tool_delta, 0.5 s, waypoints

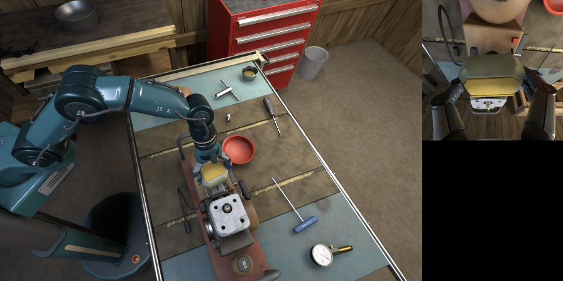R 5 611 251, 17 94 -30, 88 0 48, 78, tips 0 -46 122, 10 46 123, -10 46 123. Camera 797, 0 86 52, 100 0 0

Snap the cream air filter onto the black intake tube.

R504499511500500500485t500536495i500470497m500470497
